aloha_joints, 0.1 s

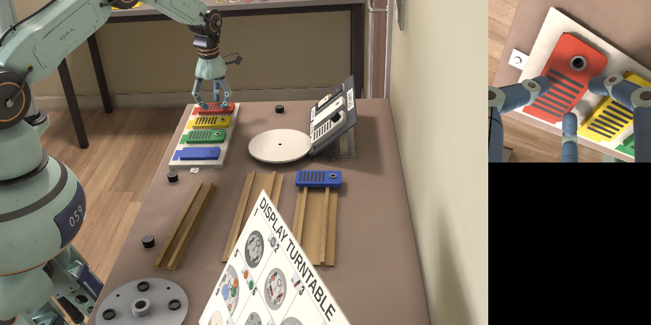R joints -59 62 64 -5 52 152, 317 559 47, -1 0 -100, -1 -100 0, 45, tips 0 -31 146, 26 15 145, -26 15 146. Torso joints 309. Base. Camera 659 -982 803, -15 84 -53, 99 12 -10
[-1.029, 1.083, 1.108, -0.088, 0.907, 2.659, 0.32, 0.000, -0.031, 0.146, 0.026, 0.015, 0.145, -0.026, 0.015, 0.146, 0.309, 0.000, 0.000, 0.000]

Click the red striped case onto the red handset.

[-1.030, 1.087, 1.101, -0.088, 0.911, 2.660, 0.26, 0.000, -0.025, 0.145, 0.020, 0.011, 0.144, -0.019, 0.011, 0.144, 0.309, 0.000, 0.000, 0.000]
